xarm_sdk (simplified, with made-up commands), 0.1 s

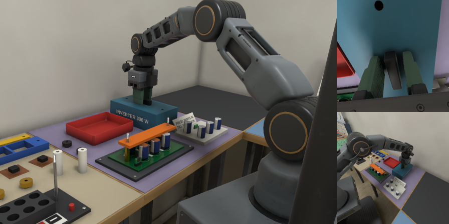R 646 -8 81, 1 -1 -100, 29 -96 1, 30. Base. Camera -208 537 378, 75 -58 -32, -59 -80 7
arm.set_servo_cartesian([646.5, -8.1, 81.3, 179.6, -0.3, 16.8])
arm.set_gripper_position(274)
base.move(0.0, 0.0, 0.0)

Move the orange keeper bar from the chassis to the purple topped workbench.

arm.set_servo_cartesian([638.8, -4.0, 107.1, 179.6, -0.3, 12.2])
arm.set_gripper_position(446)
